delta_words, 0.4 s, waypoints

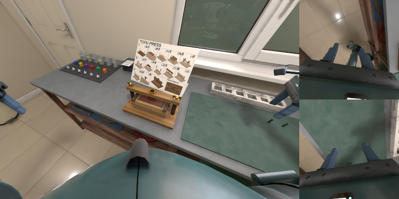R 505 310 249, -1 100 0, 53 0 85, 70. L -452 259 183, 1 100 0, 87 -1 50, 60. Base. Camera 477, 0 72 69, 100 0 0

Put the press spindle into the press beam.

R right 114 down 21 near 23 ccw 4 L right 0 tipaway 0 B500500500
